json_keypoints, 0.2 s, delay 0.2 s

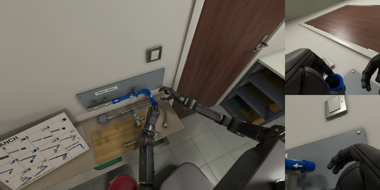R 605 -114 145, 58 78 -23, 62 -25 74, 36, tips 12 15 104, 20 64 105, 6 63 105, -9 34 55, -18 33 50. L 552 -20 175, 74 -66 -15, 11 33 -94, 14, tips 13 -21 104, 12 -58 105, 5 -38 53, -8 -36 47, -18 -35 43. Base. Camera 272 270 826, 48 -34 -81, -60 -80 -2
{"right": {"points": [535.3, -207.3, 172.7, 588.0, -107.0, 124.4, 622.8, -120.9, 165.7], "thumb": [12.3, 15.0, 104.4], "index": [19.9, 63.6, 105.1], "middle": [5.6, 63.4, 104.8], "ring": [-8.6, 33.9, 55.4], "little": [-18.1, 32.9, 50.2]}, "left": {"points": [462.9, 58.7, 192.8, 553.4, -14.6, 159.4, 549.8, -25.7, 191.3], "thumb": [13.1, -21.0, 104.0], "index": [12.2, -57.6, 104.7], "middle": [5.1, -37.5, 53.1], "ring": [-8.4, -35.8, 47.4], "little": [-18.2, -35.1, 43.1]}, "base": [0.0, 0.0, 0.000]}

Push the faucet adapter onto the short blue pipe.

{"right": {"points": [535.3, -206.9, 172.8, 588.0, -106.6, 124.3, 623.0, -120.6, 165.9], "thumb": [12.4, 14.3, 104.4], "index": [19.8, 63.1, 105.1], "middle": [5.7, 63.3, 104.8], "ring": [-8.7, 33.9, 54.5], "little": [-17.9, 32.9, 50.3]}, "left": {"points": [476.2, 56.2, 192.4, 566.4, -19.0, 165.6, 564.3, -25.6, 184.4], "thumb": [16.7, -58.5, 86.0], "index": [19.3, -21.4, 85.7], "middle": [5.1, -37.3, 53.0], "ring": [-8.4, -35.7, 46.7], "little": [-18.3, -35.1, 42.5]}, "base": [0.1, 0.0, 0.000]}
